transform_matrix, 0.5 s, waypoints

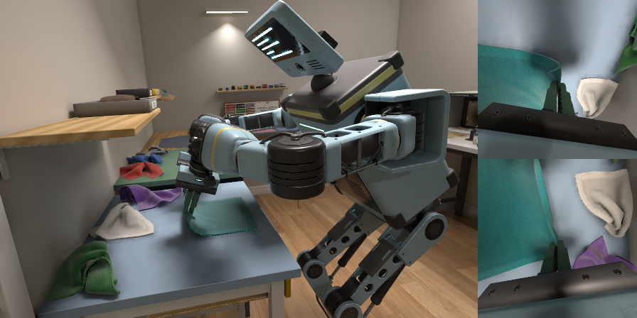R 586 -93 832, 35 21 -91, 94 0 35, 4. L 586 75 831, 34 -11 -93, 94 0 35, 5. Base. Camera 570 818 1162, -18 -95 -25, -98 19 -5
right matrix: -0.078 0.935 0.345 0.586 0.977 0.002 0.215 -0.093 0.200 0.354 -0.914 0.832; gripper: 0.004
left matrix: 0.043 0.938 0.344 0.586 0.994 -0.004 -0.111 0.075 -0.103 0.347 -0.932 0.831; gripper: 0.005
base: 0.000 0.000 0.000

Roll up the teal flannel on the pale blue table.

right matrix: -0.114 0.857 0.503 0.601 0.978 0.007 0.210 -0.094 0.176 0.516 -0.838 0.808; gripper: 0.000
left matrix: 0.054 0.864 0.501 0.600 0.994 -0.001 -0.105 0.076 -0.090 0.504 -0.859 0.808; gripper: 0.006
